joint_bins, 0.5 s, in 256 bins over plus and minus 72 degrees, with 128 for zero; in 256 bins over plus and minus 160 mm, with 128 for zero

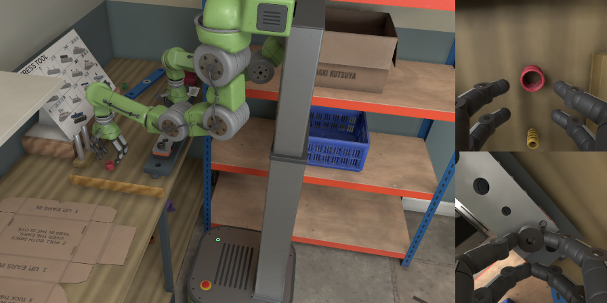R joints -6 -68 88 78 41 -121 89, 324 -172 84, 0 0 -100, 75 -66 0, 21, tips 18 -19 146, 18 19 147, -18 5 141, -18 -5 141. L joints -18 -6 60 42 139 119 -28, 507 62 47, -1 0 -100, 100 -10 -1, 47, tips 18 32 147, 18 -32 147, -18 -32 147, -18 32 146. Torso joints 751. Base. Camera -97 1131 985, 13 -78 -62, -98 -19 3

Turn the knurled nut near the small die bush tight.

122 129 125 132 129 126 219 12 128 128 128 128 128 128 128 128 128 128 128 128 128 128 128 128 128 128 128 96 128 128 128 128 128 128 128 128 128 128 128 128 128 128 128 128
